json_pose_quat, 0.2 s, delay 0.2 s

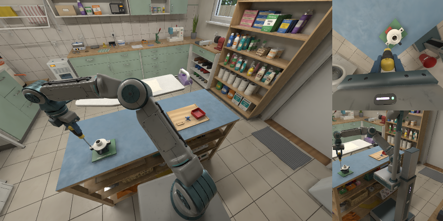R 454 458 253, -2 2 -100, -56 -83 0, 31. Base. Head -18 44. Camera 1 125 707, 68 -22 -70, -30 -95 0
{"arm": {"position": [0.454, 0.458, 0.253], "rotation": [0.005, -0.956, 0.293, 0.011], "gripper": 0.031}, "base": [0.000, 0.000, 0.000], "head": [-0.308, 0.770]}

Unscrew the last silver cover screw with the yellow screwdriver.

{"arm": {"position": [0.454, 0.457, 0.260], "rotation": [0.005, -0.999, 0.039, 0.013], "gripper": 0.021}}
